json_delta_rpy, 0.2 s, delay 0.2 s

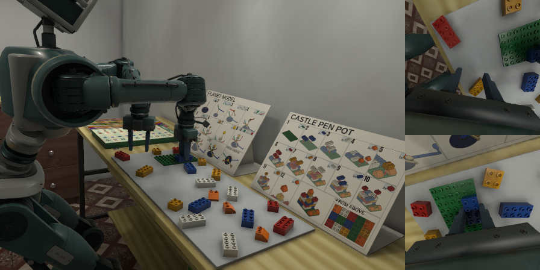R 499 -32 35, 1 0 -100, -2 -100 0, 30. L 314 -7 82, 0 0 -100, 84 -54 0, 48. Base. Camera -107 -1029 441, 55 80 -26, 83 -55 8

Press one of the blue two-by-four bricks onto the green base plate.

{"right": {"position": {"x": -0.5, "y": -0.1, "z": 0.1}, "rotation": {"roll": 0.0, "pitch": -0.4, "yaw": -0.1}, "grip": 0.44}}
